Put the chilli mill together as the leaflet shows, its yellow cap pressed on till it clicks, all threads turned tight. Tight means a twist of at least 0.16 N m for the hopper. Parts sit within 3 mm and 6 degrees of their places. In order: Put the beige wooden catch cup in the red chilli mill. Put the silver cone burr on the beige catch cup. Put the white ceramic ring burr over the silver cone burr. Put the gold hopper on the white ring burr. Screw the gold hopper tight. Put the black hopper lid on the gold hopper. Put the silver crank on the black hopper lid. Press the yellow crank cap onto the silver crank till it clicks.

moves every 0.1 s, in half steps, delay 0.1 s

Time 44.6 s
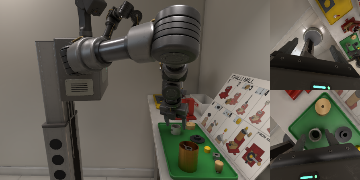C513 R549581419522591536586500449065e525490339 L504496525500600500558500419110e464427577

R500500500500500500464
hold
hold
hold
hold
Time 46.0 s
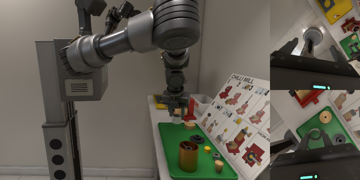C513 R551568425517591539592500461043e525480343 L504496524500600500558500419110e464427577

R520412561500460500500
R521416559502460500500
R519418558502460500500
R518418560500460500500
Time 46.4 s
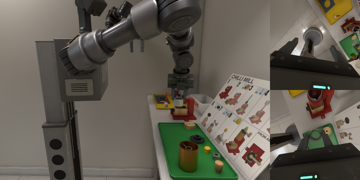C513 R555551436506591541599500486043e527470352 L504496525500600500558500419110e464427577

R519418558500460500500
R520418561500460500500
R522420563500460500500
R524422570500460500500
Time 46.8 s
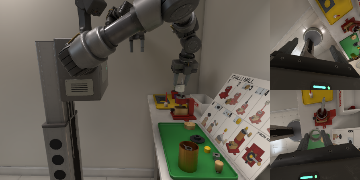C513 R558536448494591542599500513043e529461364 L504496525500600500558500419110e464427577

R527430575500462500500
R530450579500466498500
R528472577500472498500
R523490559500480498500
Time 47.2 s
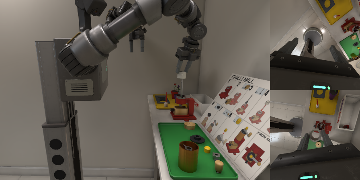C513 R563523459485591539594501535043e530453385 L504496524500600500558500419110e464427577

R515496539500488500500
R506500516
R501500504502498500500
hold
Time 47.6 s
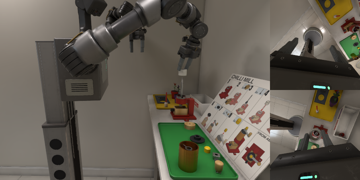C513 R567521470480591537589500546043e530453398 L504496525500600500558500419110e464427577

hold
hold
R500500500
hold
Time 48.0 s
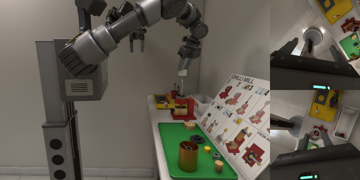C513 R567521470480590538588500547043e530453398 L504496525500600500558500419110e464427577

hold
R500514498
R500532500498502500500
R500562500
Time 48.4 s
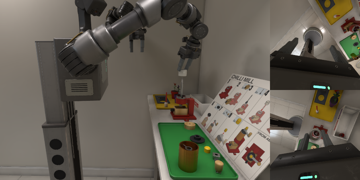C513 R567523470480591538588500547043e530454398 L504496525500600500558500419110e464427577

R500582500
R500598498
R500600500
R498590500
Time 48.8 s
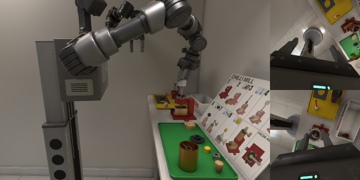C513 R567538470481591537589500546043e535461396 L504496525500600500558500419110e464427577

R498576500
R498558500
R500546500
R500534500
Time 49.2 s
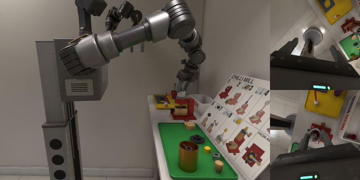C513 R567552470481591537589500546043e539470396 L504496525500600500558500419110e464427577

R500526500
R500516500
hold
hold
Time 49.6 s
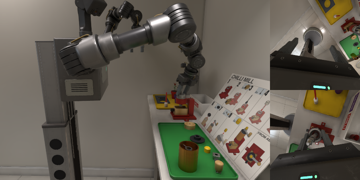C513 R567556470481591537589500546043e540474396 L504496525500600500558500419110e464427577

hold
hold
R500504498500500500539
hold
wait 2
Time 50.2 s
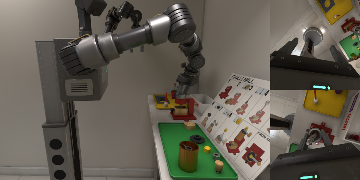C513 R567556470481591537589500546044e540474396 L504496525500600500558500419110e464427577

hold
R498498500
hold
hold
